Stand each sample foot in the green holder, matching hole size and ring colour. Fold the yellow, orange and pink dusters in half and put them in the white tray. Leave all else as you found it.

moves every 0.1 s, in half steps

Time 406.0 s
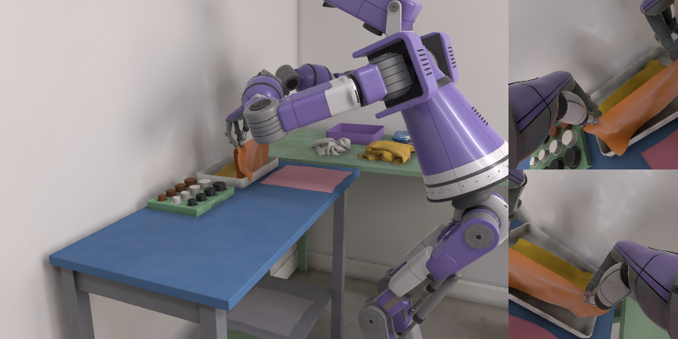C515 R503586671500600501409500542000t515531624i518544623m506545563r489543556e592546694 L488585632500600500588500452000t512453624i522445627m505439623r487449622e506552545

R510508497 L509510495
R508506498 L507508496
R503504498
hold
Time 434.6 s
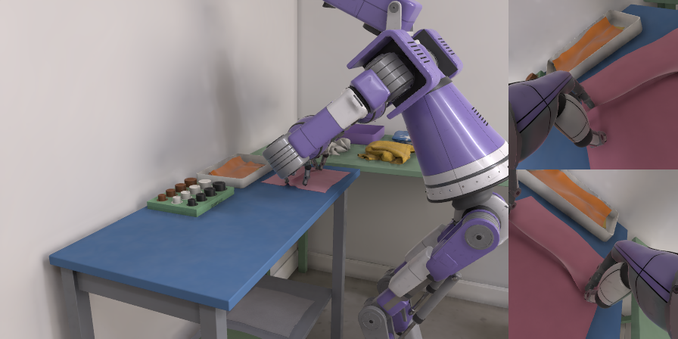C515 R554617666500600500410500545000t514534624i519544623m506545562r489543556e636554701 L531617625500600500590500456029t515484624i515422625m506456574r490460566e518575547

L498506501
hold
Rt502510497 L500506500
hold
hold
Li500499500
hold
hold
L500504500t500495500i500504500
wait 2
Lt500495500i500505500
hold
Li500505500
Lt501495500i501506500
hold
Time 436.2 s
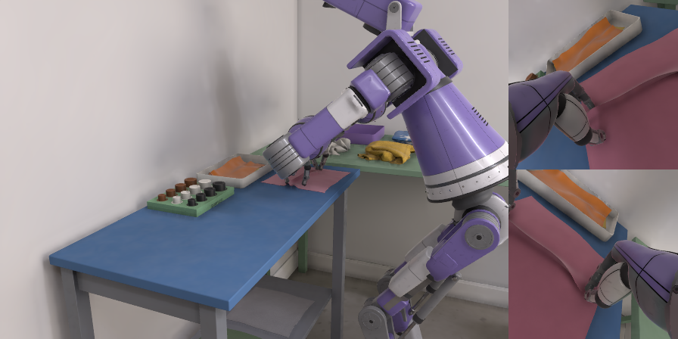C515 R554617666500600500410500545000t515535624i519544623m506545562r489543556e636554701 L531617625500600500590500456026t515481625i514424626m506456574r490460566e518575547

Lt501495500i501506500
L500504500t500494500i500507500
hold
Lt500494499i500502499
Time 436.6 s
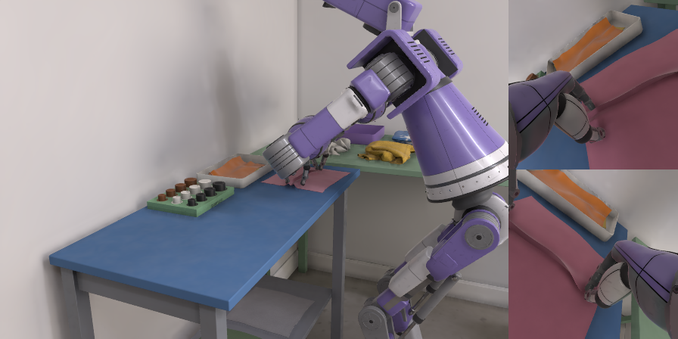C515 R554617666500600500410500544000t515535624i519544623m506545562r490543556e636554701 L531616625500600501590500456020t515477625i514426626m506456574r490460566e518575547

Lt500494499
hold
Lt500496500
Lt500496500i501500500
Lt500496500
Lt500495500
Lt500494500
hold
Lt501495499i500503500
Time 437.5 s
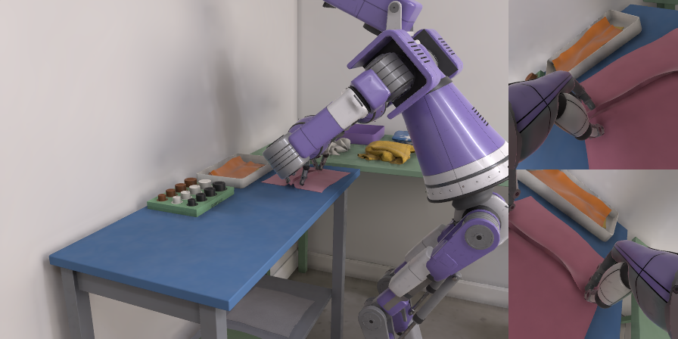C515 R554617666500600500410500545000t515535624i519544623m506545562r489543556e636554701 L531616625500600500590500456016t515472625i516426625m506456574r490460566e518575547

Lt501490497i500508499m500500498r500500498
L496504500t501486496i500512498m500500497r500500497
Li501510498m500500497
Lm500500497r500500497
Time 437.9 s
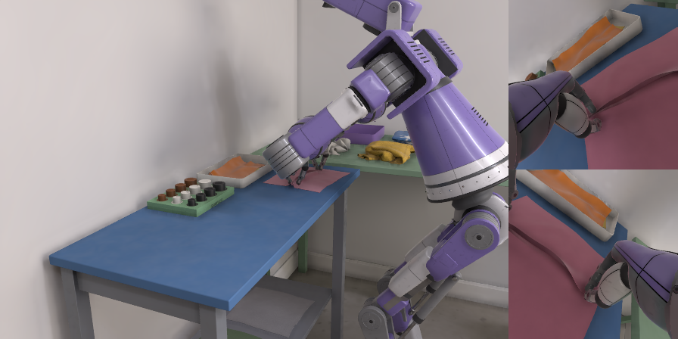C515 R554617666500600500410500544000t515534624i519544623m506545562r490543556e636554701 L531617625500600500590500456000t516461622i516436624m506457572r490460564e518575547

L500502500t500497499i500504499m500500497r500500497
Lt500497500m500500497
L500504500i500503500m500500497r500500497
Lt500497500m500500497
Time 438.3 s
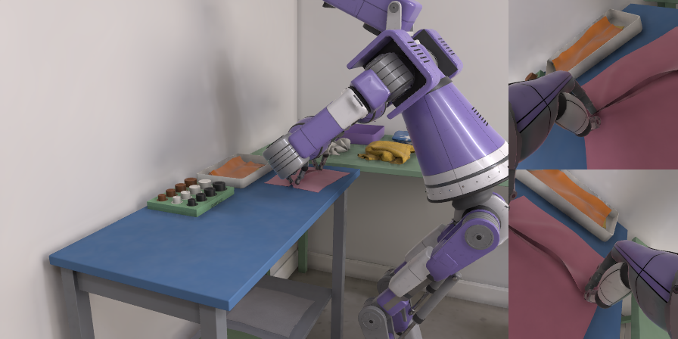C515 R554617666500600500410500545000t515534624i519544623m506545562r489543556e636554701 L531617625500600500590500456000t516458622i516439623m506456568r490460561e518576547

L500504500t500497499i500504500m500500497r500499497
Lt500496499m500500497r500499497
L500506500t500496499i500505499m500500497
L500506500t500495499m500499498r500499498
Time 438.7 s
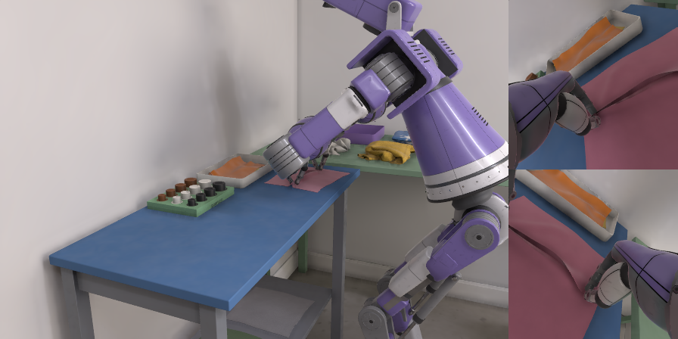C515 R554617666500600500410500545000t515534624i519544623m506545562r489543556e636554701 L531617625500600501590501456000t516457622i516440624m507456564r490459557e518576547

Li501505499
L500504500m500499499r500498499
hold
Lt500495498i501506498
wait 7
Rt501512496i500491496 Lt500493498i501507498
R499502503t502514496i501490496 L500502500t500491497i501509497
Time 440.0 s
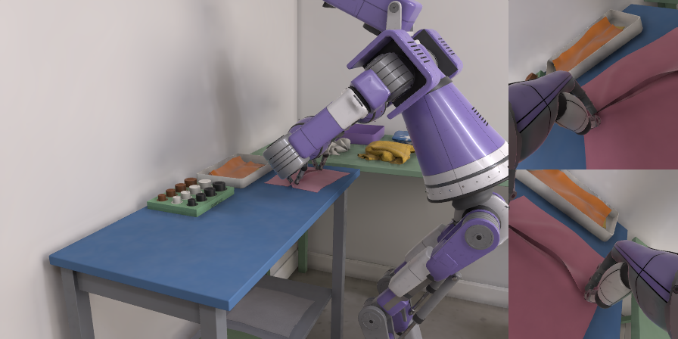C515 R554617666500600500410500545000t515535624i520544623m506545562r489543556e636554701 L531617625500600500590500456000t516457622i516440624m507455562r490456555e518576547

hold
Rt502514496i501489495 L500502500t501492497
R498500501 L500500500
hold
R499498503t503515495 L500498500
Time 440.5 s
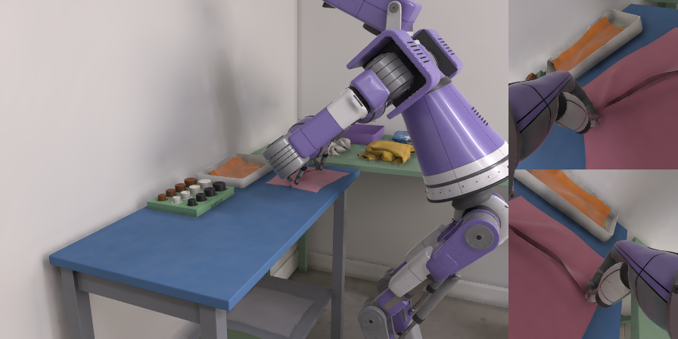C515 R554617667500600500411500545000t513535624i518543623m506545562r489543556e636554701 L531617625500600500590500456000t516455622i516440624m507455562r490456555e518576547

hold
R500496500 L500496500
L500496500
R497494499 L500494500
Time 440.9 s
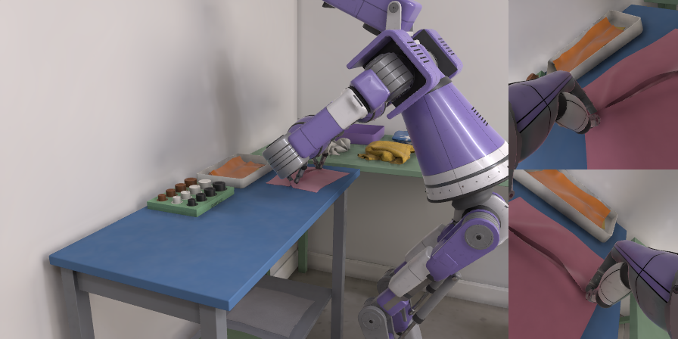C515 R554616667500600500411500545000t512535624i518543623m506545562r489543556e636554701 L531616625500600500590500456000t516455622i516440624m507455562r490456555e518575547

R497494499 L501494502
R496492500 L499492503
R495490503 L498492501
R493490504 L500490500
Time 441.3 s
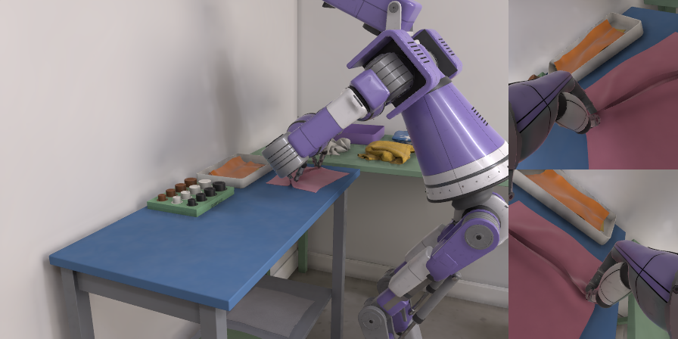C515 R553614667500600500410500545000t512535624i518543623m506545562r490543556e636553701 L531614625500600500590500456000t516455622i516440624m507455562r490456555e517575547

R492490502 L500488500
R492488502 L499488503
R492486502 L498486501
R494488501 L498488501
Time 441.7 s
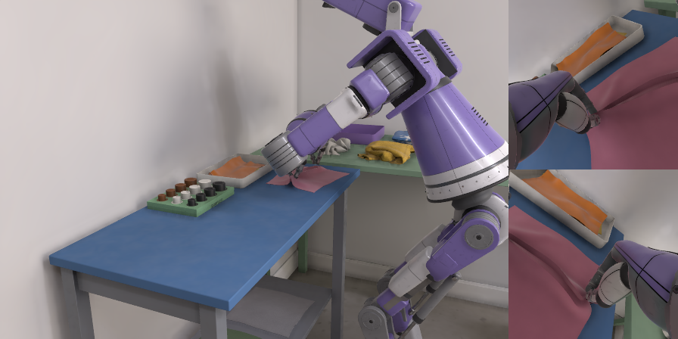C515 R551611668500600500411500545000t512535624i518543623m506545562r489543556e635553701 L531611625500600500590500456000t516455622i516440624m507455562r490456555e517574548

hold
hold
R502500499i501493497 L500500500
R503500498t504510497i500499499m500500502r500499501
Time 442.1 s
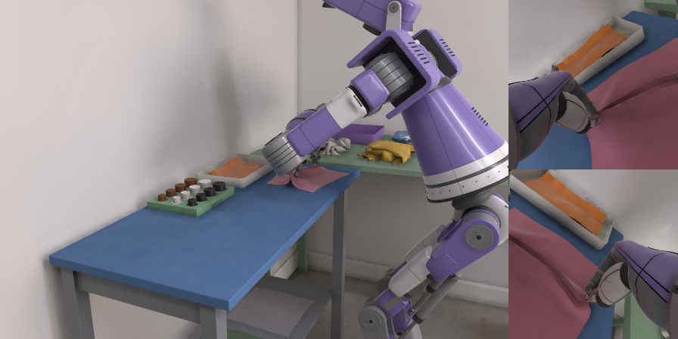C515 R551611668500600500410500545000t512535624i518543623m506545562r489543556e634552702 L531611625500600500590500456000t516455622i516440624m507455562r490456555e517574548

R505500497t503496500i498518504m500499506r500498505
R504502495t503484500i498528503m500497509r501496507
R506502494t502481501i498531502m500499508r501498507
R508502493i499522499m500500506r500499506
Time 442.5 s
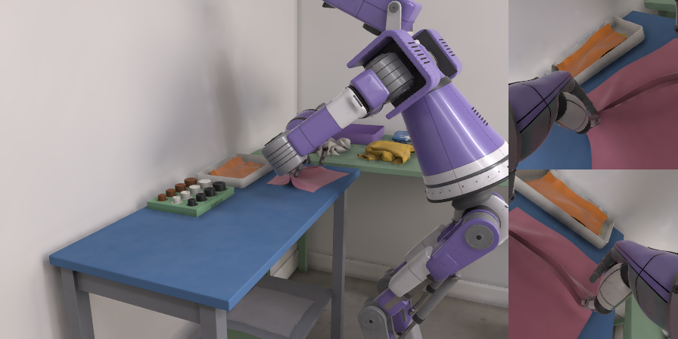C515 R553611667500600500410500545021t515521624i516571626m506543572r490540563e635553701 L530611625500600500590500456000t516455622i516440624m507455562r490456555e517574548

R509500495t500493500i499511499m500500502
R509500492m500500502
R509502492i500500499
R508502493i500499500
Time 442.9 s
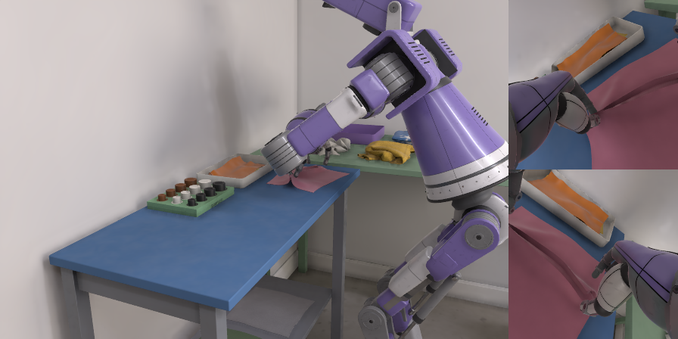C515 R554611665500600500410500545028t515517624i515577625m506543574r490540566e636553701 L531611625500600500590500456000t516455622i516440624m507455562r490456555e517574548

R506502494t500501500i500499500
R506500494
R504500495
R503500498
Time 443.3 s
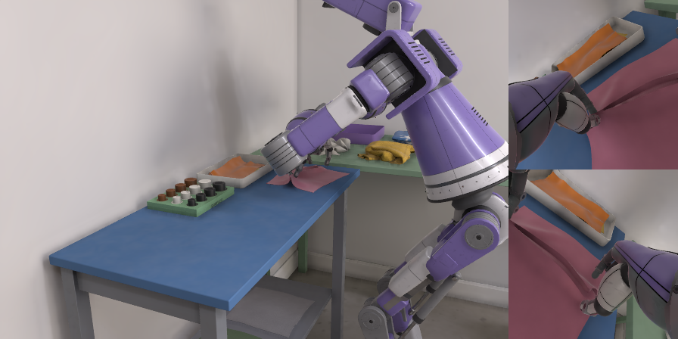C515 R555611664500600500410500545027t515518624i515576626m506543574r490540566e636553701 L531611625500600500590500456000t516455622i516440624m507455562r490456555e517574548

hold
hold
hold
R498502497
R496504493
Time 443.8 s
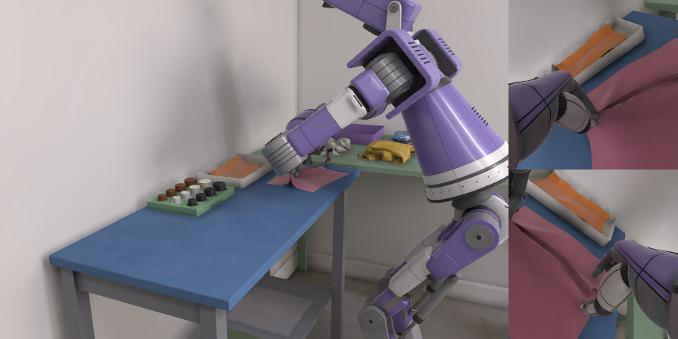C515 R555612663500600500410500545027t515518624i515576626m506543574r490540566e636554701 L531611625500600500590500456000t516455622i516440624m507455562r490456555e517574548

R495506491
R495508491
R496512493
R498514497
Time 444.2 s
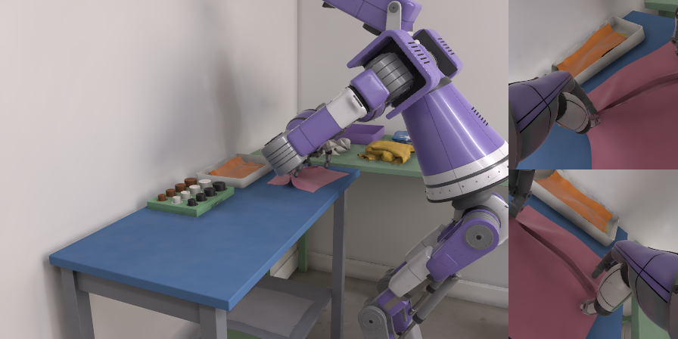C515 R554614662500600500410500545027t515518624i515576626m506543574r490540566e634556700 L531611625500600500590500456000t516455622i516440624m507455562r490456555e517574548

R500512500
R500510500
R500506500
hold
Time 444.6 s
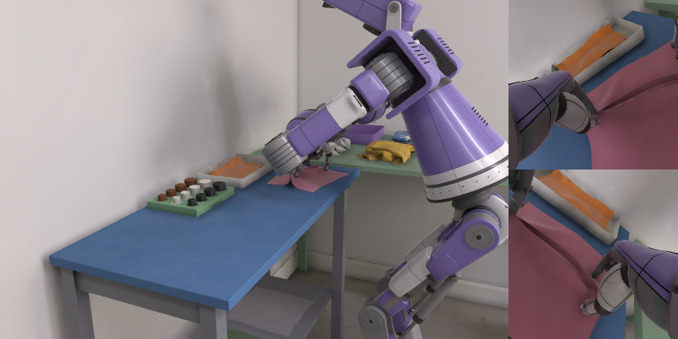C515 R554615662500600500410500545027t515518624i515576626m506543574r490540566e634557700 L531611625500600500590500456000t516455622i516440624m507455562r490456555e517574548

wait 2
R500502500
R500506500
R500506500
R500506500
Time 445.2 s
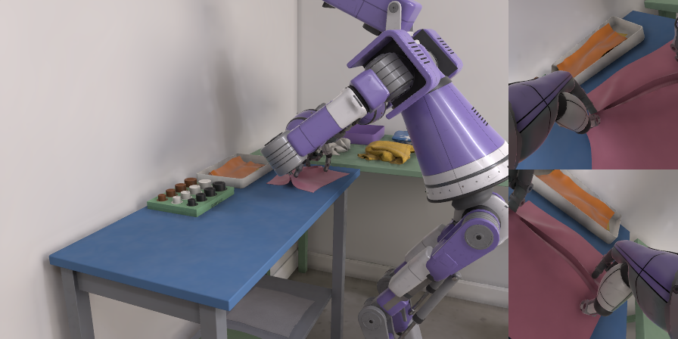C515 R554616662500600500410500545027t515518624i515576626m506543574r490540566e634557700 L531611625500600500590500456000t516455622i516440624m507455562r490456555e517574548

hold
R500504500
R500506500
R500508500
hold
R500506500
Rt501500501
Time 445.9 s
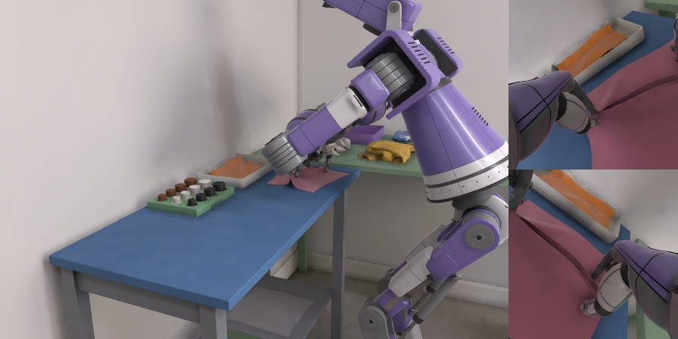C515 R554617662500600500411500545027t514517624i515576625m506543574r490540566e634557700 L531611625500600500590500456000t516455622i516440624m507455562r490456555e517574548

hold
hold
Rt501505500i500495500
R503504501t501506500
Ri500495500
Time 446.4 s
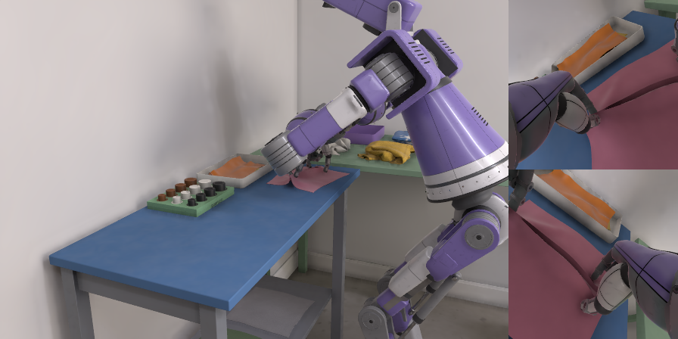C515 R555617662500600500410500544024t515519625i515572626m506543574r490540566e634557700 L531611625500600500590500456000t516455622i516440624m507455562r490456555e517574548

Rt501506500i500494500
Rt501506500i500494500
R498504501t501503500i500494500
Rt500502499i500494499
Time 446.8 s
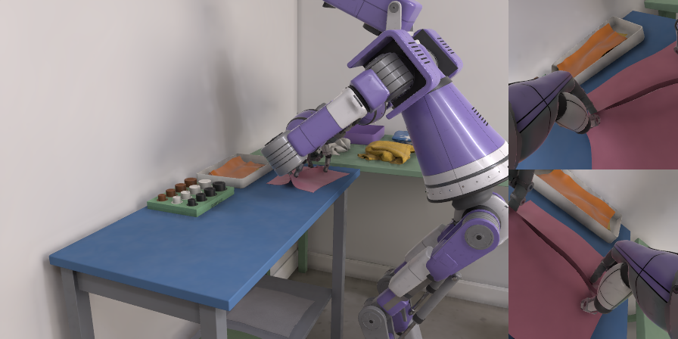C515 R555617662500600500410500544020t514519625i515566626m506543574r490540566e634557700 L531611625500600500590500456000t516455622i516440624m507455562r490456555e517574548

Ri500494500
Ri500495500
R500502500t501502500i501495500
Ri501494500
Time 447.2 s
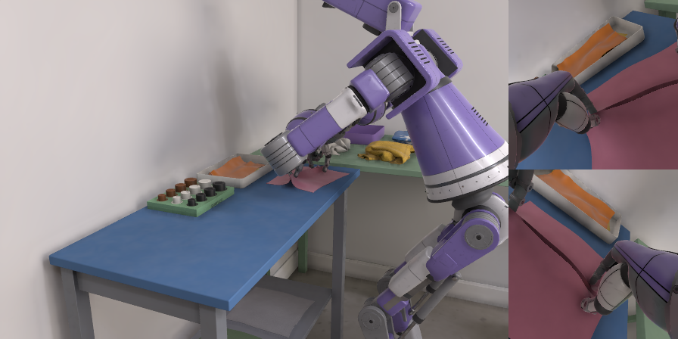C515 R554617662500600500410500545017t515520624i515562626m506543574r490540566e634557700 L530611625500600500590500456000t516455622i516440624m507455562r490456555e517574548

R503504501i501493500
Ri501492499
R502506499t500504500i501494499
Rt500509499i501490497m500500499r500501499
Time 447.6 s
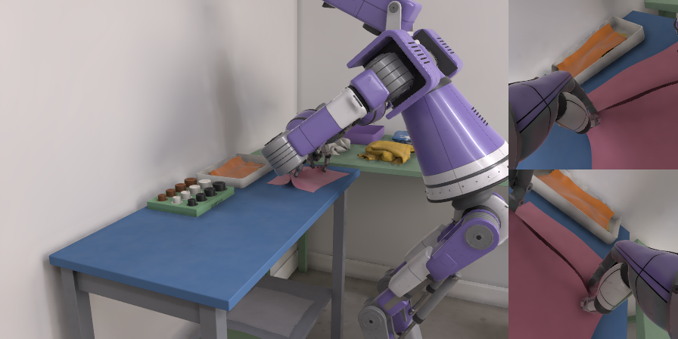C515 R554617662499600501410499545015t515521625i516559627m506543574r490540566e634557700 L530611625500600500590500456000t516455622i516440624m507455562r490456555e517574548

Rt501513498i502487496m500500497r500500497
R503504498t501513497i503485495
Ri502491497m500500497r500500497
Ri501494498m500500497r500500497
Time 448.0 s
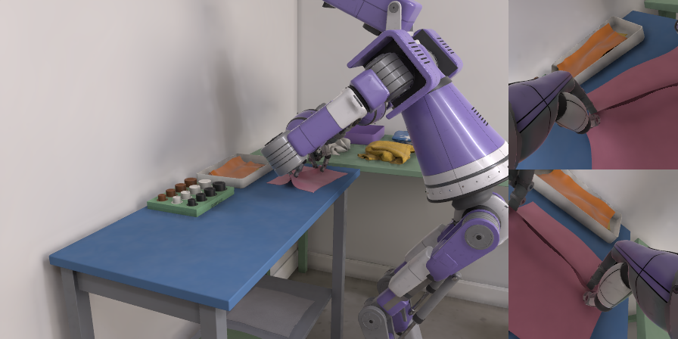C515 R555617662500600500410500545000t516531623i518547623m506543571r490540563e634557700 L531611625500600500590500456000t516455622i516440624m507455562r490456555e517574548

R498504501t500506499m500500497
Rt500506499m500500497r500500497
Rt500508498i500494498m500500497r500501497
R501504502i501494498m500500497
Rm500500497r500501497
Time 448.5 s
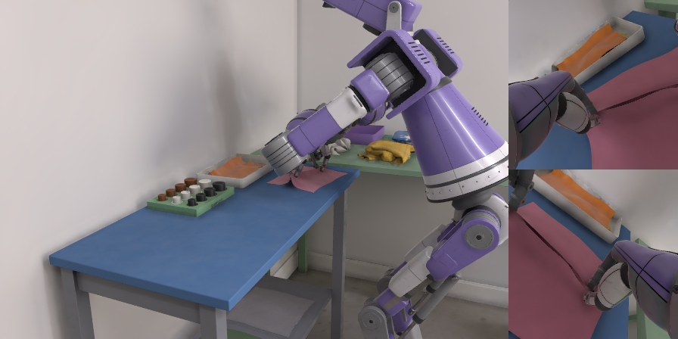C515 R554617662500600500410500544000t515531623i517546624m507543566r490541559e634557700 L531611625500600500590500456000t516455622i516440624m507455562r490456555e517574548

Ri501493497m500500497r500501498
Rm500501498r500501498
Rr500501499
Rt500508498m500501499r500501499
Rm500501499
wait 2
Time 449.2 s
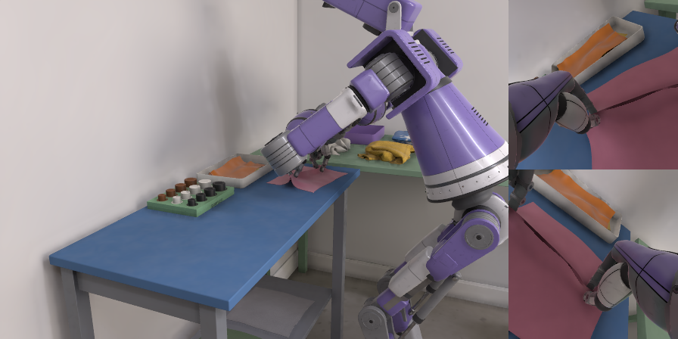C515 R554617662500600500410500545000t515532623i518546624m506545563r490543556e634557700 L531611625500600500590500456000t516455622i516440624m507455562r490456555e517574548

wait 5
R501502502t501511497i502491496
Rt501512497i502490496
R501500502
hold
R500498500t500513497i500489495
R500498500t500515496i500488494
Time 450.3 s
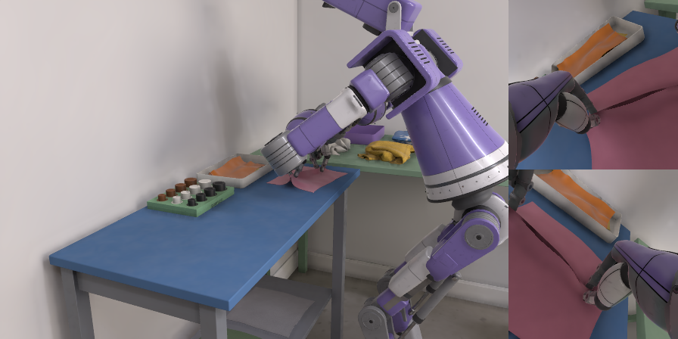C515 R555617662500600500411500545000t516532624i519546624m506545563r490543556e634557700 L531611625500600500590500456000t516455622i516440624m507455562r490456555e517574548

Ri500487494
R500498500t501515496
R500496500
R500494500
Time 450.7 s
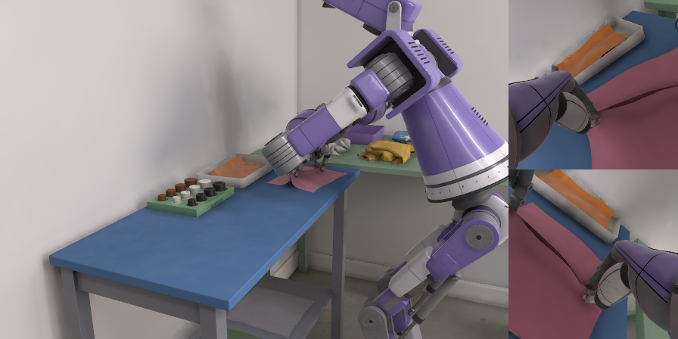C515 R555616662500600500410500545000t516532624i519546624m506545563r490543556e634557700 L531611625500600500590500456000t516455622i516440624m507455562r490456555e517574548

R498494501t501516495
R495494503
R493492504
R492490502
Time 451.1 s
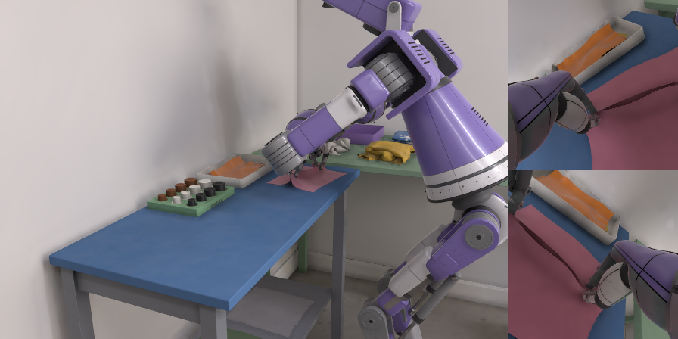C515 R554615662500600500410500545000t516532624i519546624m506545563r490543556e634557700 L531611625500600500590500456000t516455622i516440624m507455562r490456555e517574548

R490490503
R490490503
R490488506
R490486506
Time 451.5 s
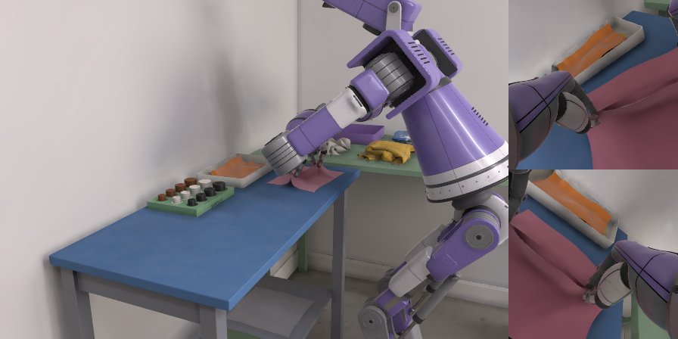C515 R552612663500600500410500545000t516532624i519546624m506545563r490543556e632556700 L531611625500600500590500456000t516455622i516440624m507455562r490456555e517574548

R488484507 L498494501
R486484508 L495486503
R485484507 L493482504
R485482507 L493482504
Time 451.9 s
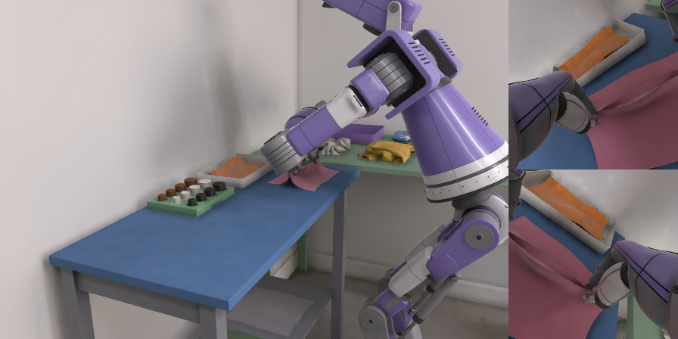C515 R549609665500600500410500545000t516532624i519546624m506545563r490543556e631555701 L530609626500600500590500456000t516455622i516440624m507455562r490456555e516573549

R485480507 L493482504
R486480508 L493482504
R486484508 L492482502
R485484507 L492482502
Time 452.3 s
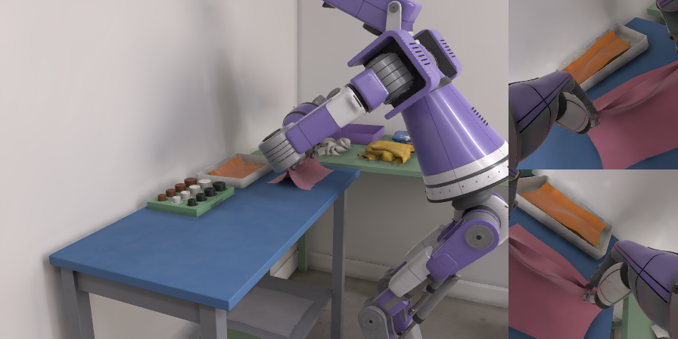C515 R546605666500600500411500545000t516532624i519546624m506545563r490543556e629554701 L528605627500600500590500456000t516455622i516440624m507455562r490456555e515572550

R489486505 L494486501
R491488505 L497488502
R495492503
hold
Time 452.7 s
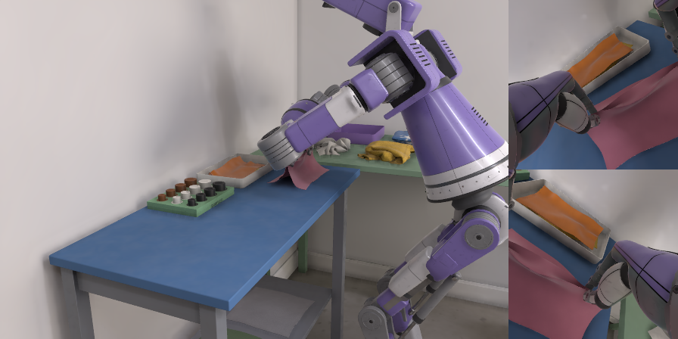C515 R544603667500600500410500545000t516532624i519546624m506545563r490543556e627553702 L527602627500600500590500456000t516455622i516440624m507455562r490456555e515571551

hold
hold
R498492501 L497490499
R497482502 L496480500
R494474501 L494474501
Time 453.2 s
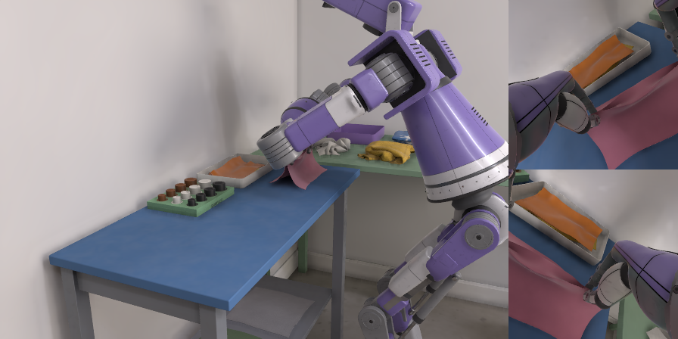C515 R543601668500600500410500545000t516532624i519546624m506545563r490543556e627552702 L527600627500600500590500456000t516455622i516440624m507455562r490456555e514570551

R494470501 L492472502
R492468502e490480506 L491468501e488480507
R492464502 L491464501e485474507
R489460502 L488460500e483466506
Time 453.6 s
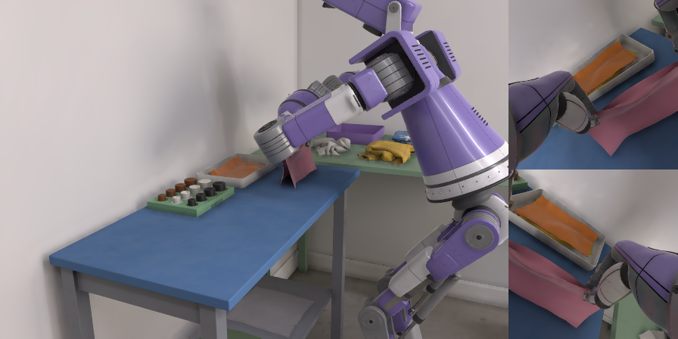C515 R542594668500600500411500545000t516532624i519546624m506545563r490543556e625549703 L525593627500600500590500456000t516455622i516440624m507455562r490456555e512566552

R487460501 L486460499e479456504
R482460501499500498500 L483462499e476450498
R479460501 L478462499e476446496
R477460500 L476458498e477444493
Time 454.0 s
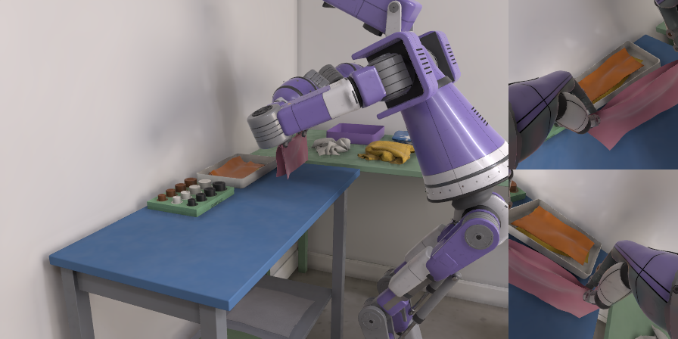C515 R538585668500600500410500545000t516532624i519546624m506545563r490543556e620545703 L521585627500600500590500456000t516455622i516440624m507455562r490456555e507556552

R476462498 L476460498e479446489
R473466498 L471466499e483448487
R468470498 L468470498e487450482
R467476499 L466476497e491464482
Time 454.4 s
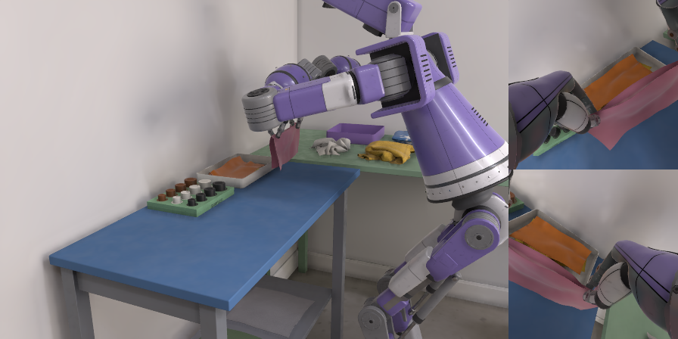C515 R532578668501600500410501545000t516532624i519546624m506545563r490543556e613543703 L515577627500600500590500456000t516455622i516440624m507455562r490456555e503544550

R467482499 L467482499
R468488498 L467490499
R469490500 L469490500
R474494499 L474494499
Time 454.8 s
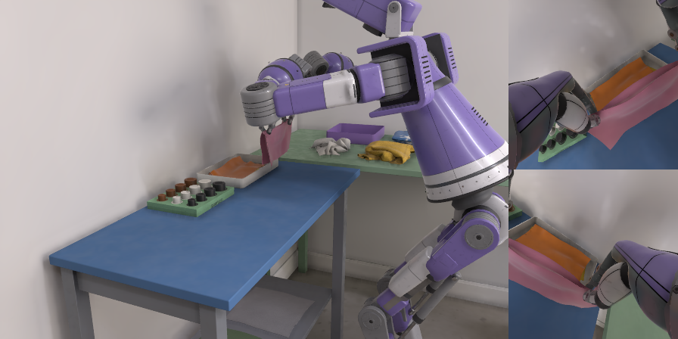C515 R525575668501600500410501545000t516532624i519546624m506545563r490543556e607542701 L508574626500600500590500456000t516455622i516440624m507455562r490456555e503542546

R478496499 L478494499
R486498499 L486496499
hold
hold
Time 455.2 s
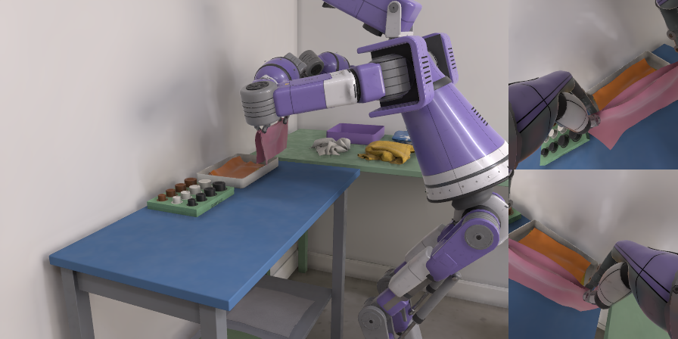C515 R522574667501600500410500545000t516532624i519546624m506545563r490543556e604542700 L505573626500600500590500456000t516455622i516440624m507455562r490456555e503541545

hold
hold
hold
hold
